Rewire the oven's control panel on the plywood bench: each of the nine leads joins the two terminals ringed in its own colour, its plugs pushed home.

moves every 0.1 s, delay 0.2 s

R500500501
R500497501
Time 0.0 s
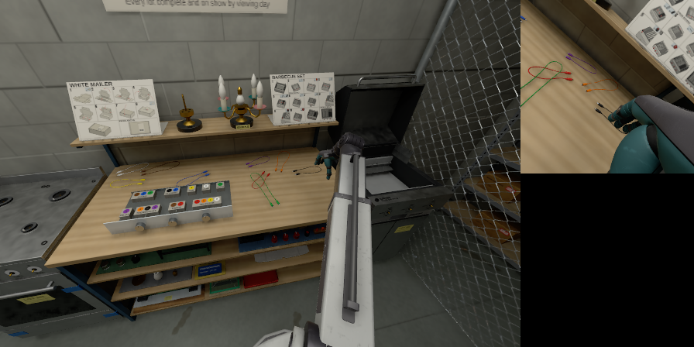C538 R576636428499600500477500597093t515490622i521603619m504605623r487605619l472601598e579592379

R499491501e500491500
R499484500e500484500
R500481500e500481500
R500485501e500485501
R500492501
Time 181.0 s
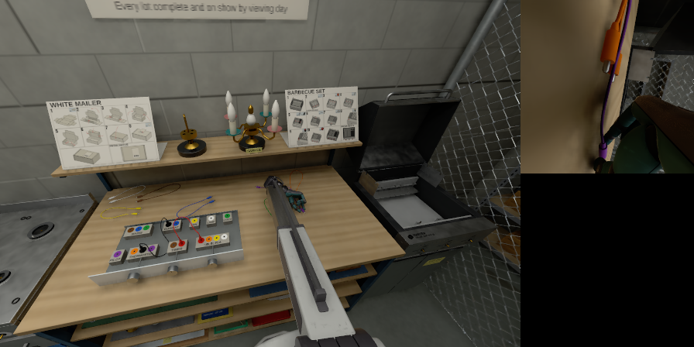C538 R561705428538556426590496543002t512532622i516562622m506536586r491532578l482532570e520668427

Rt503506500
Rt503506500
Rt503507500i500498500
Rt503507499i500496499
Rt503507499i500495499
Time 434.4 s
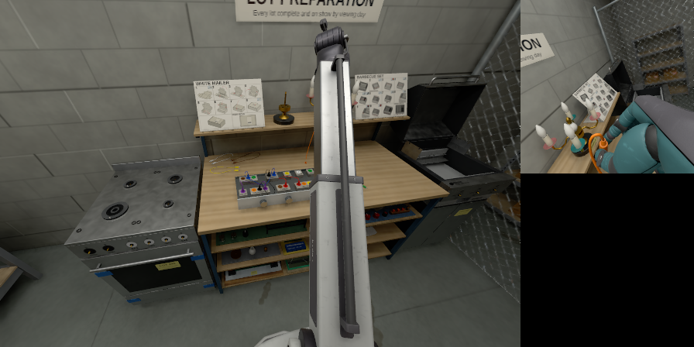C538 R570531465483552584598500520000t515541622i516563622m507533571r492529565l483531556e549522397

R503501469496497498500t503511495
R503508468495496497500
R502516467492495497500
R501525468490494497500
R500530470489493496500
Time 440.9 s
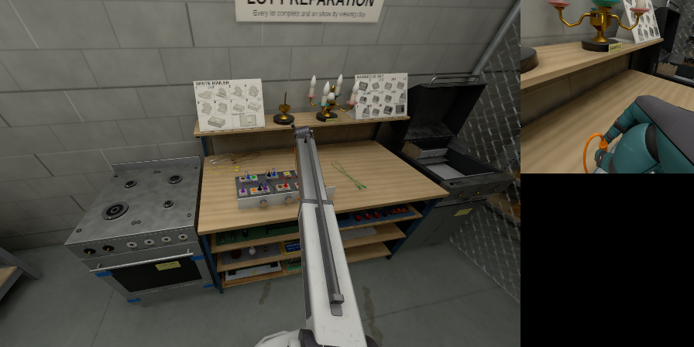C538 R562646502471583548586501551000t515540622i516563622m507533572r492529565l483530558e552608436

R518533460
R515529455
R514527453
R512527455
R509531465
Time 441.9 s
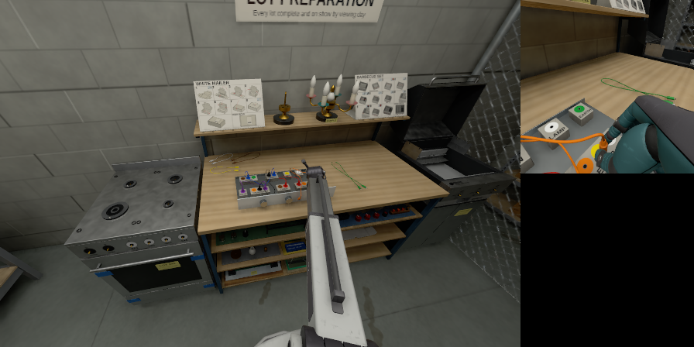C538 R575678470471583548586500551000t515540622i516563622m507533572r492529565l483530558e562635405

hold
hold
hold
hold
R499500499
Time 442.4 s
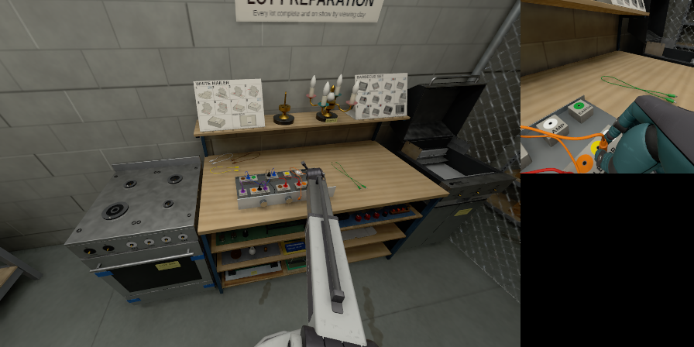C538 R575680470471583548586500551000t515540622i516563622m507533572r492529565l483530558e562638405

hold
R500500500
hold
hold
hold
hold
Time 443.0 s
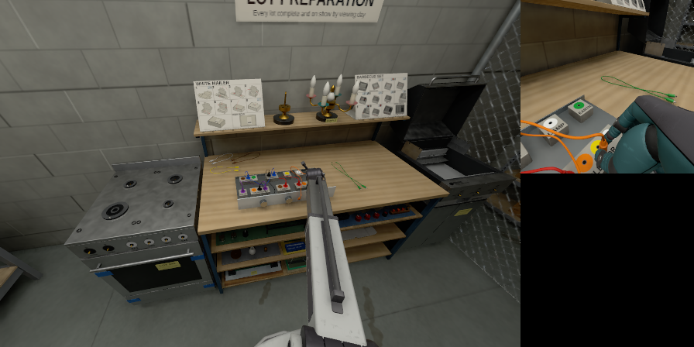C538 R575680470471583548586500551000t515540622i516563622m507533572r492529565l483530558e562638405

hold
hold
hold
hold
hold
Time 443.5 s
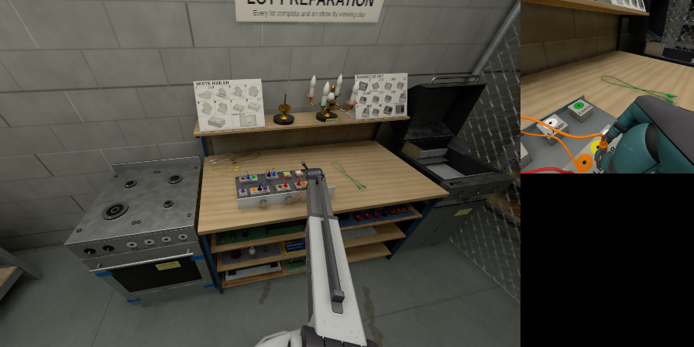C538 R575680470471583548586500551000t515540622i516563622m507533572r492529565l483530558e562638405

hold
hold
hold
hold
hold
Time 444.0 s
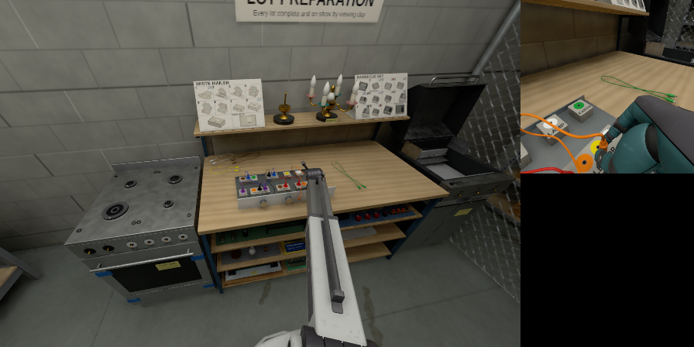C538 R575680470471583548586500551000t515540622i516563622m507533572r492529565l483530558e562638405

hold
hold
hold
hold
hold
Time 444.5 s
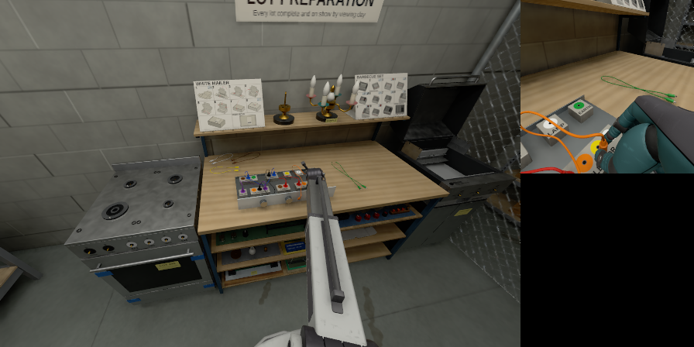C538 R575680470471583548586500551000t515540622i516563622m507533572r492529565l483530558e562638405

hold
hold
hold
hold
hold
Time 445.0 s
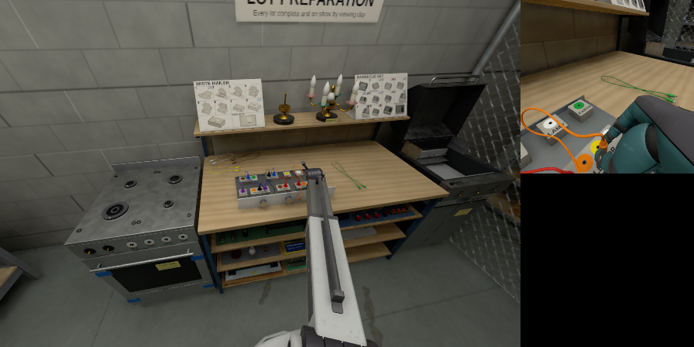C538 R575680470471583548586500551000t515540622i516563622m507533572r492529565l483530558e562638405

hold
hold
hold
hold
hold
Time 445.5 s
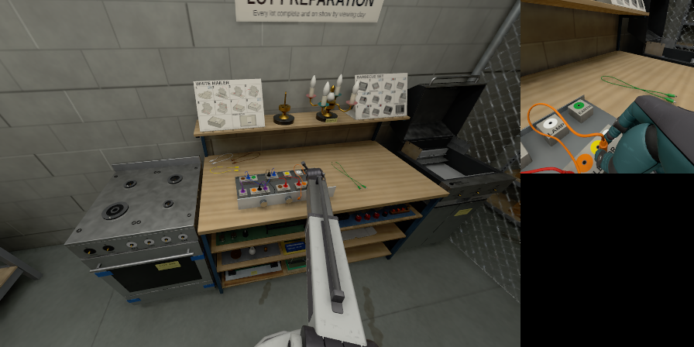C538 R575680470471583548586500551000t515540622i516563622m507533572r492529565l483530558e562638405

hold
Rt502508497i500495499m500500501r499500499
hold
hold
hold
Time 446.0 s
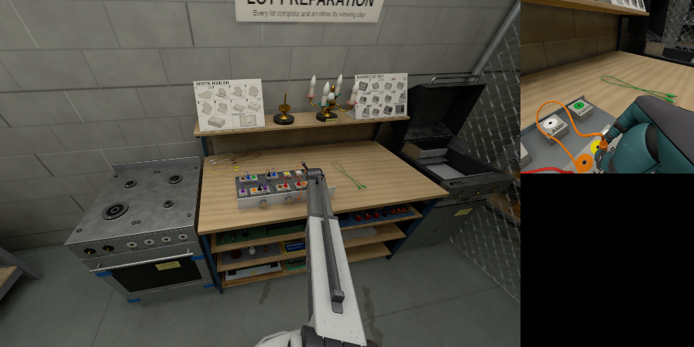C538 R575680470471583548586500551000t516540622i516563622m507533572r492529565l483530558e562638405

hold
hold
hold
hold
hold
